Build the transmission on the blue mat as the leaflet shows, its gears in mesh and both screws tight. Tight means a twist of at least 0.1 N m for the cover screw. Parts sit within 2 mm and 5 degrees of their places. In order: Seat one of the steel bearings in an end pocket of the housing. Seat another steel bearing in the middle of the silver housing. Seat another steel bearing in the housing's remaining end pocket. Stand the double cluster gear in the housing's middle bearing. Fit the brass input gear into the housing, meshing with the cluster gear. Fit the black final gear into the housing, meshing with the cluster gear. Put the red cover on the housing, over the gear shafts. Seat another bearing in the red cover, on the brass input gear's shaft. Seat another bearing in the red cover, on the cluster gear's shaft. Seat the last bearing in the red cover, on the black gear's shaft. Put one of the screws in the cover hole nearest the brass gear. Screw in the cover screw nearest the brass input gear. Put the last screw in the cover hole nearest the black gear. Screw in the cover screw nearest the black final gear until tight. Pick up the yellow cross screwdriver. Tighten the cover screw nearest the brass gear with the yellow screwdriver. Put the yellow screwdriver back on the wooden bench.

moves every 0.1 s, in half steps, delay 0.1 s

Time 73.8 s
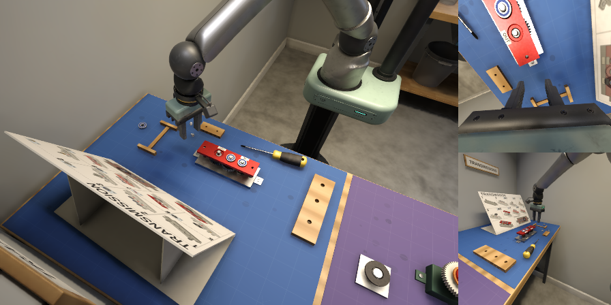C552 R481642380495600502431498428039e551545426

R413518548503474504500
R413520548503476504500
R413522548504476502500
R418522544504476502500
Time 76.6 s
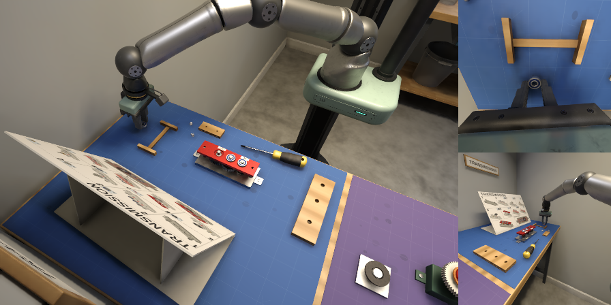C552 R441657401489599504465500406024e528576433

R567462462e539422497
R582462454
R586466454
R589470451
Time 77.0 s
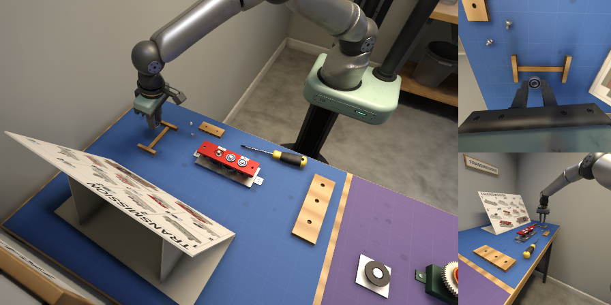C552 R457648393488599504465500406024e536561432

R589472453
R591472453
R591474451
R591478449
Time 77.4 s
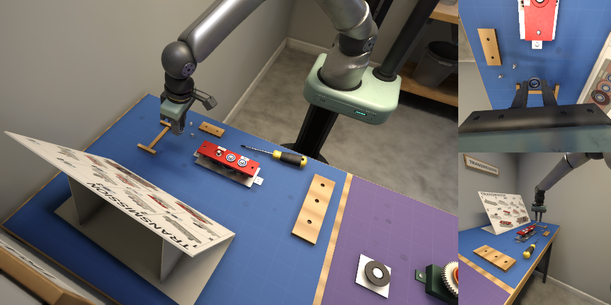C552 R474643383488599504465500406024e549547428

R589482451e548464490
R587484452e541470491
R578492457
R559508467
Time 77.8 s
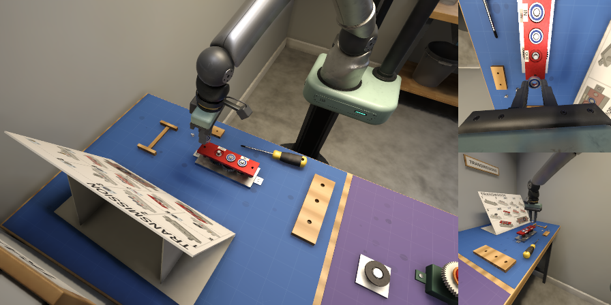C552 R496638371488599504465500406024e559538425

R537522480
R517526492500500500500
R504520497
R500512500
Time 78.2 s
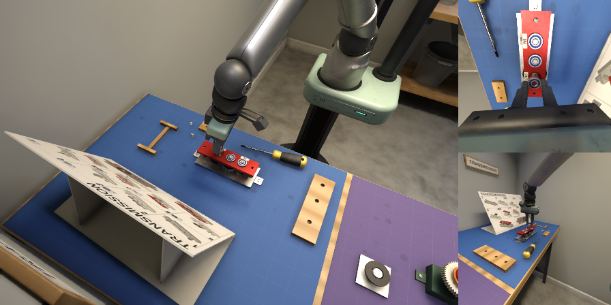C552 R503642367488599504465500406024e563537422

hold
hold
hold
R498504500
R498508500
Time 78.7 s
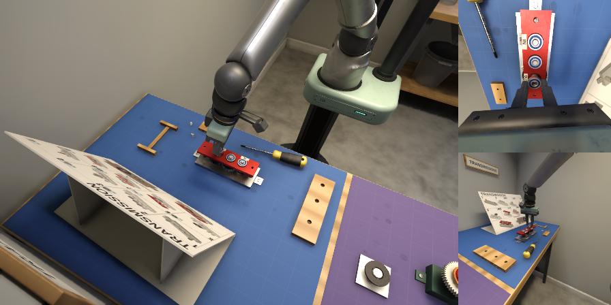C552 R503643367488599504465500406024e563538421

R500510500
R500512500
R500514500
R500518500
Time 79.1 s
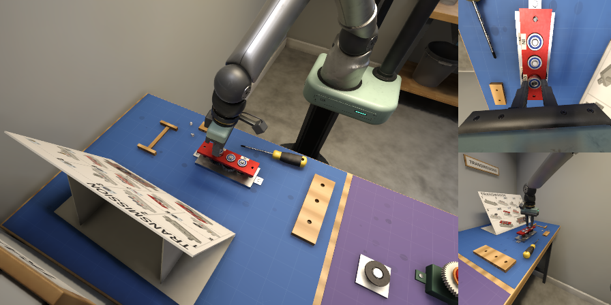C552 R503645367488599504465500406024e562538421

R500518500
R500518500
hold
hold
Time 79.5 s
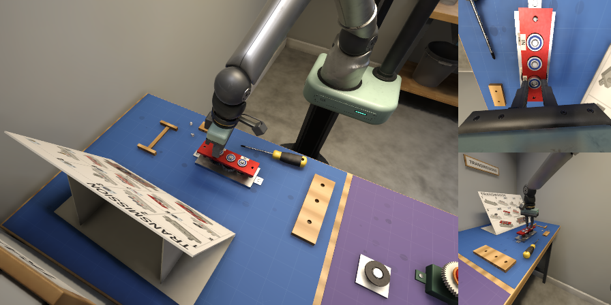C552 R503646367488599504465500406024e562539421

hold
R500506500
R500500500500500500510
R500498500500500500509
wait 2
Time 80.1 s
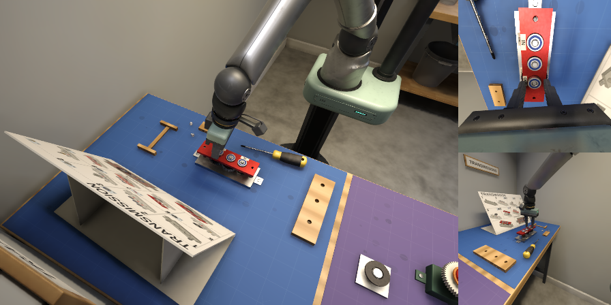C552 R503646367488599504465500406033e562539421

R500498500500500498500
R500490500496500487500
R500486500491500477500
R502492500494500483500
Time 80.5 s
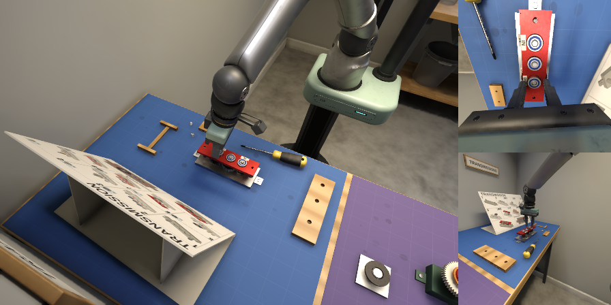C552 R503645367492600503465500406033e561539422

R504500499
R504500497
R500500500500500500482
hold
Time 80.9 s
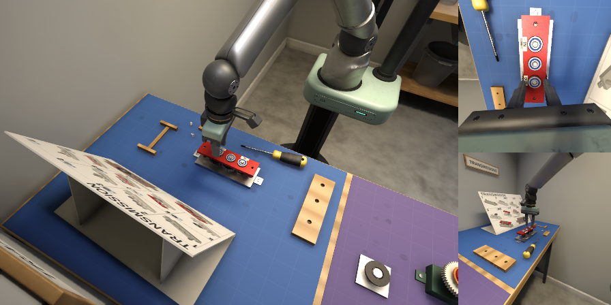C552 R504644367500600500465500406033e558540424

hold
hold
R500502500
R500506500
R500512500
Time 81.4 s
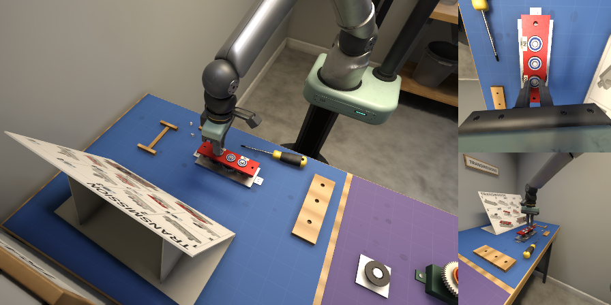C552 R504644367500600500465500406015e558540424

R500514500
R500516500
R500518500
R500524500
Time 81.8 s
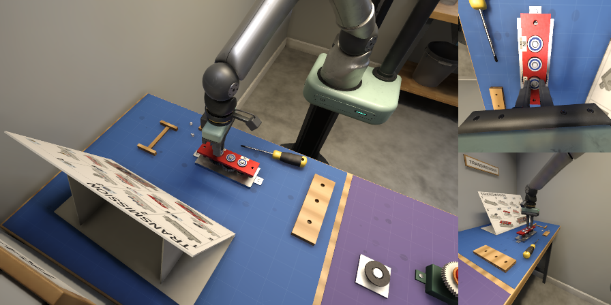C552 R504646367499600500465500406015e557541423

R500528500
R500528500
R500530500
hold
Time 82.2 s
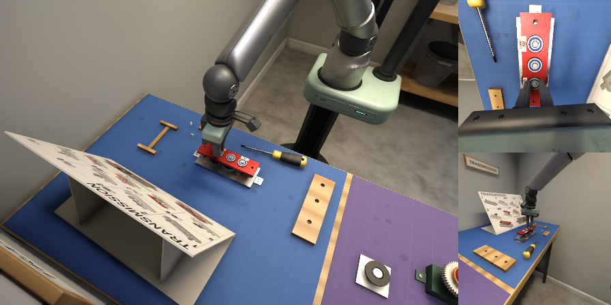C552 R504647367499600500465500406015e557541423

hold
R500520500
R500510500
R500500500
R500490500500500500500
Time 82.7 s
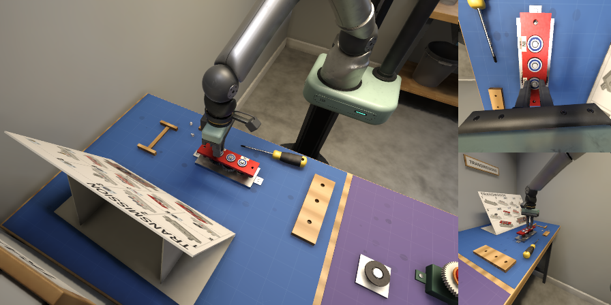C552 R504647367500600500465500406015e557541423

R500474502
R495460507500504500509e506484517
R476462527498518500500e501484524
R457478553498534502500e497488528
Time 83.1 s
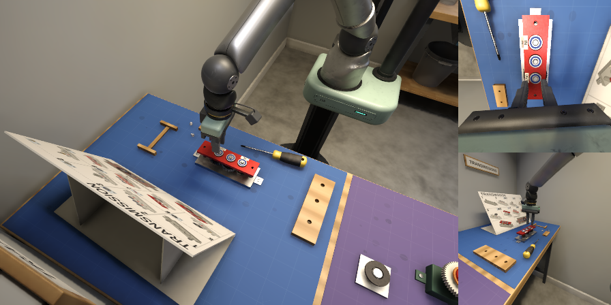C552 R503640368500600500462500407024e558539425

R447506566498544502500
R447530568498544500500
R450544564498540500500
R454548559496536501500
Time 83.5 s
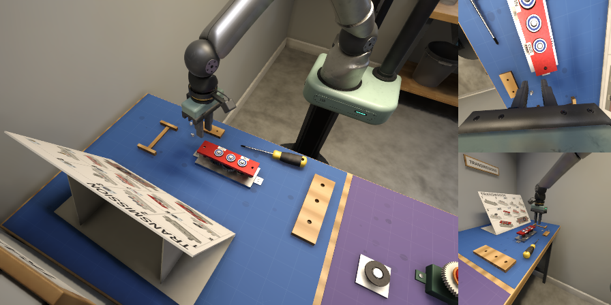C552 R491643383499600499435498424024e556539430

R464544544498528502500
R474540531500520500500
R486532516500512500500
R493520509498506500500
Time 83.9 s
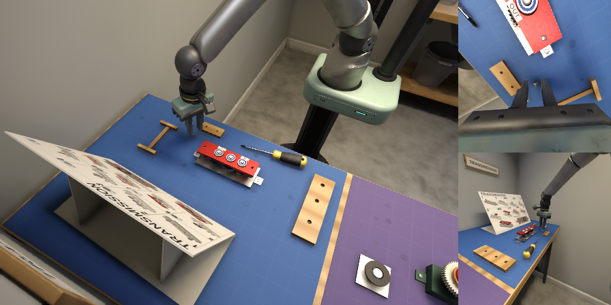C552 R484653391499600497422497438024e550543431

R498510504
hold
hold
hold
R498514500502502502500
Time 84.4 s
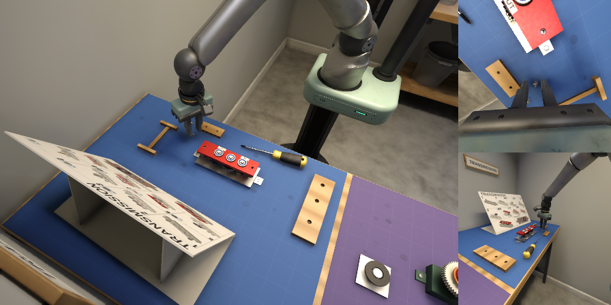C552 R484655392499600497421497439024e549544432

R496528498504504502500
R498528498504504500500
R500518498502502500476
R500508500
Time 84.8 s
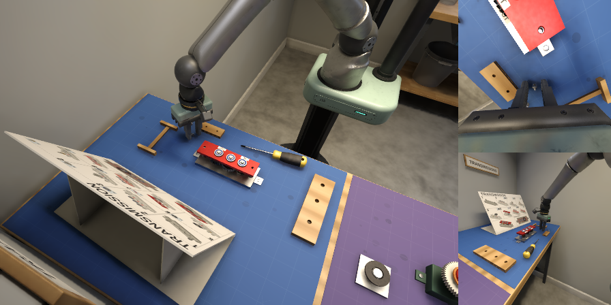C552 R483658392498600498419497441024e548547429

hold
hold
R500498500
R500480500
R500458498500496500500
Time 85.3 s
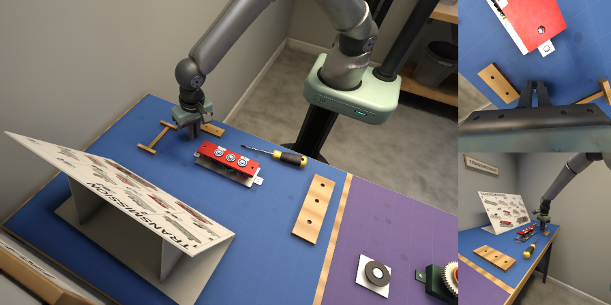C552 R483660392497600499419497441009e548547429

R507446495501480506500
R516446488504464513500
R522456483508450515500
R523470481512444516500e532472504
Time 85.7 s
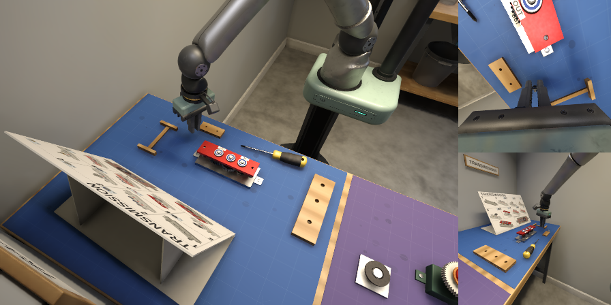C552 R485649391493600500429494430009e553540430

R521480480514444516500
R522482483514444516500
R523484481516442516500
R523486481518444516500
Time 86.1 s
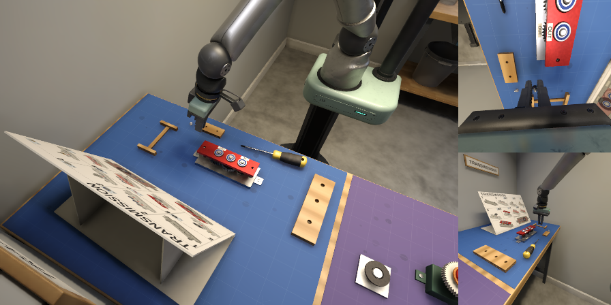C552 R490644386480598503466496406009e561535430

R523488481522446515500
R523490481524446515500
R523490481524446515500
R522490483527446513500
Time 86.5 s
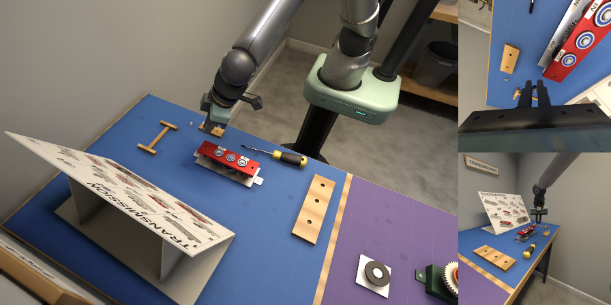C552 R495641382466594507509511401009e568531427

R522492483529448512500
R523492481531448512500
R523494481533450512500
R523494481533452512500e520498486
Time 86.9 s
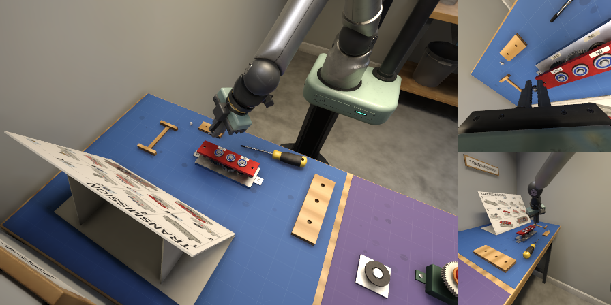C552 R500639378453588510545533417009e574529424

R523494481535452512500e518498486
R523494481537452513500
R523496481539454511500
R522496483541456509500
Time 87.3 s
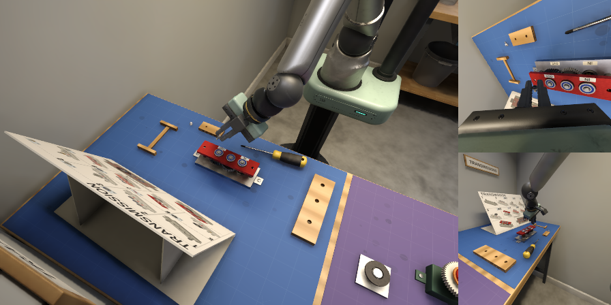C552 R505637374441580513566557451009e578529420

R522496483543458509500
R523496481543458509500
R523496481543460509500
R523496481545462510500
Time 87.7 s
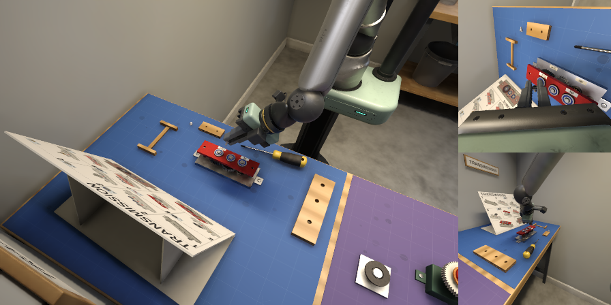C552 R509637370432572516571570490009e582530415

R523498481547462510500
R523498481549464508500
R523498481551468508500
R521500480551468508500
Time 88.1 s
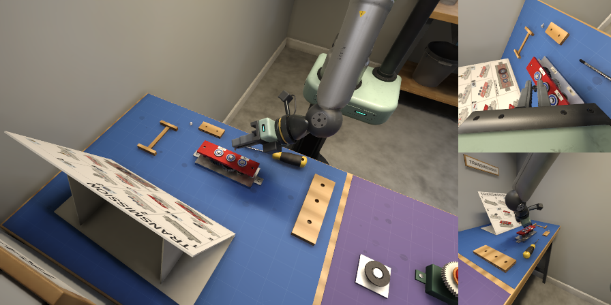C552 R515636365421559518560568542009e585533409

R523500481552470506500
R522500483554472507500
R523502481556474507500
R521502480556474507500e508526469
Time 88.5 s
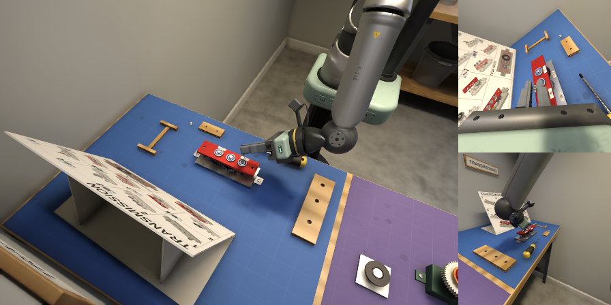C552 R519636361415549520545550574009e588537403

R520504482552478506500e506526470
R518508484548482506500
R516516488538486505500
R511524491526492503500
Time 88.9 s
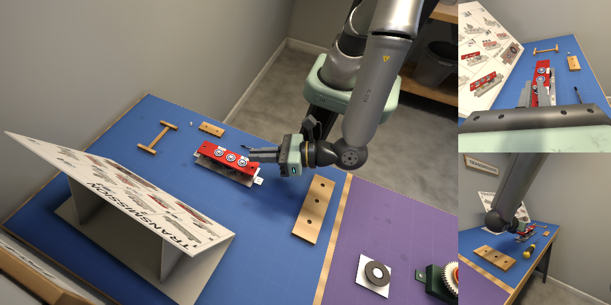C552 R524637357408534521526512596009e590543396

R505526495512496501500
R500522498
R500512502500500500500
hold
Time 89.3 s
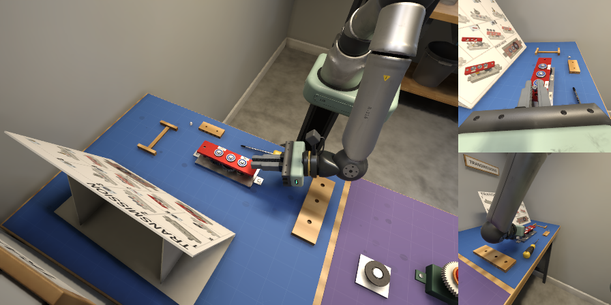C552 R526642356407530521522500598009e590548391

hold
hold
R500506500
R502510500
R500508500
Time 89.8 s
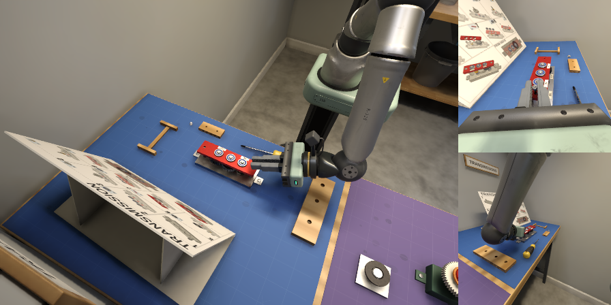C552 R526642356407530521522500597009e590548390

R500506500
R500508500
R500508500
R500504500
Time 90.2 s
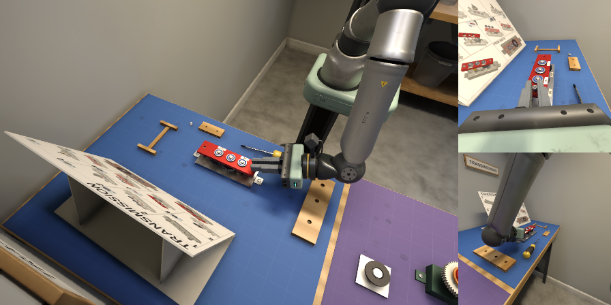C552 R526645356407530521522500597009e590550389

hold
hold
R500502500500500498510
R500500500500498496508
R498496500497494479500
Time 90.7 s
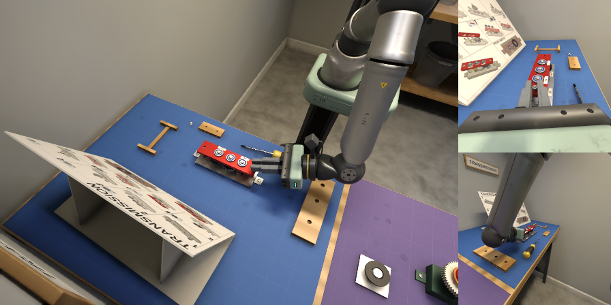C552 R526645356407530521522500597019e590550389

R498492500493488461500
R500492502492486455500
R502496500494484453500
R500498498496484453500
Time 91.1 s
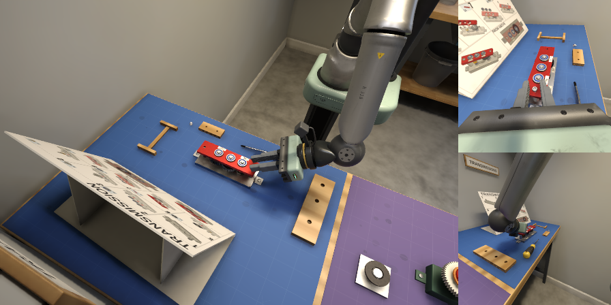C552 R526644356416552513515500599019e587540400

R500500500496486453500
R500504498498486453500
R502504500498484453500
R502504500500484452500
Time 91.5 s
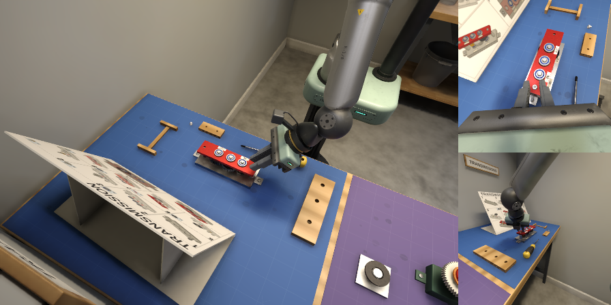C552 R526644356439579503503499600017e581532414

R500506500502484452500
R500510498504484454500e424522543
R502510500504486454500
R502508500506486452500
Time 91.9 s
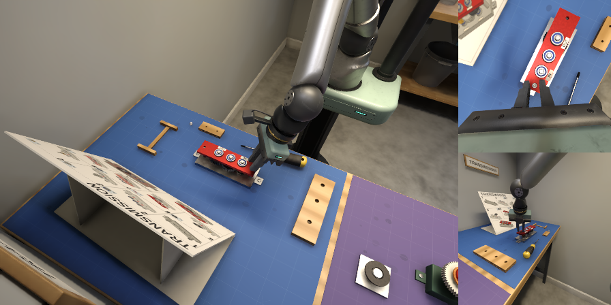C552 R527645355470595498491499600017e567533424

R502506500506492454483
R502504500501538472500
R502502502499590492500
R502502500500612500500
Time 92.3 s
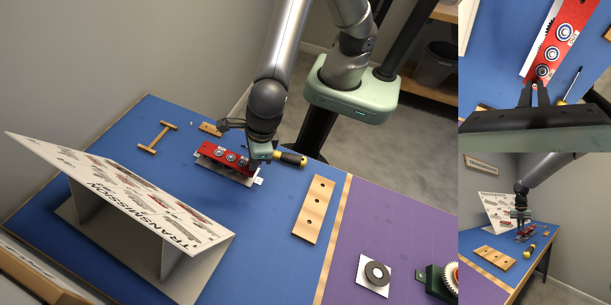C552 R527646355500600500498500600009e555541428

R502502500500616500500
R502502500500616500500
R500502498500614500500
R500502498500616500500
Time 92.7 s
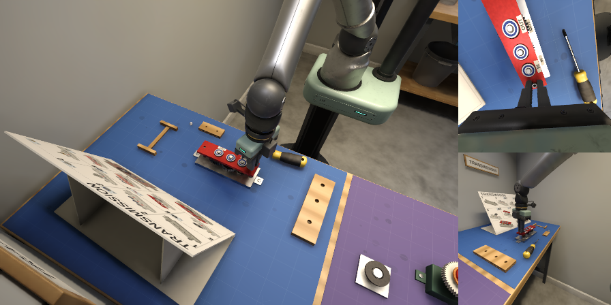C552 R527646356500600500575500566009e561538423

R500502498500616500500
R500502498500614500500
R498502498500614500500
R498502498500614500500
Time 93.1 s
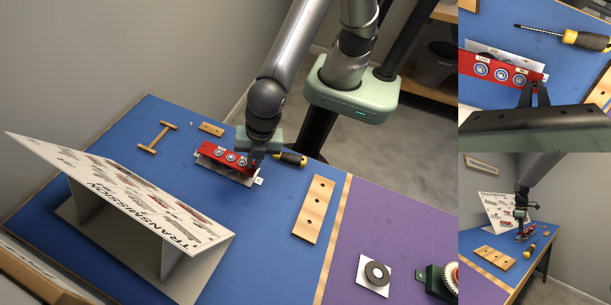C552 R527646356500600500600500494009e568536418

R498502498500616500500
R498502498500616502500
R496502498502614502500
R496502500500614500500
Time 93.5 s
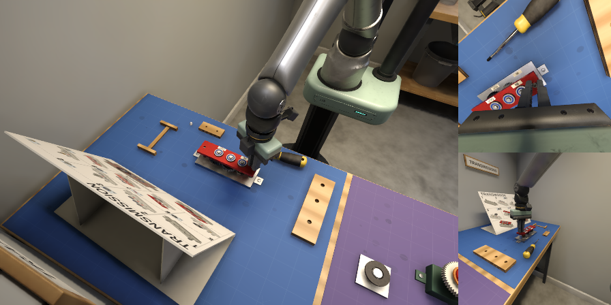C552 R527646356501600500559499419009e574536413

R496502500500614502500
R496502500502614502500
R496502500500616502500e523504481
R496502501500616502500
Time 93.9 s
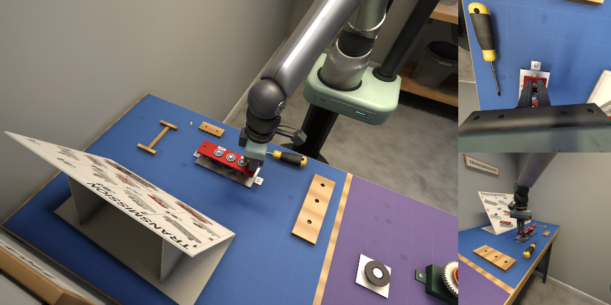C552 R527646355501600500464500407009e580536408

R496502501500606500500
R498502502502566500500
R498502502502522502500
hold
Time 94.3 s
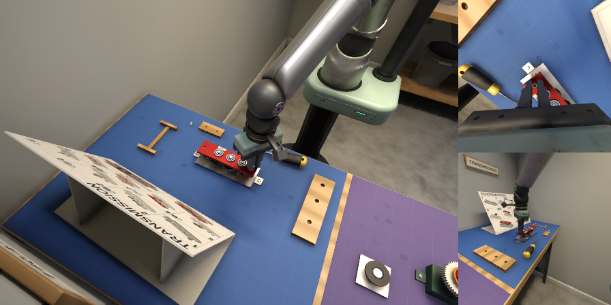C552 R527646355501600500411500454009e584537404

hold
R498502502500450500510
R498500502500402500509
R498500502500386500500
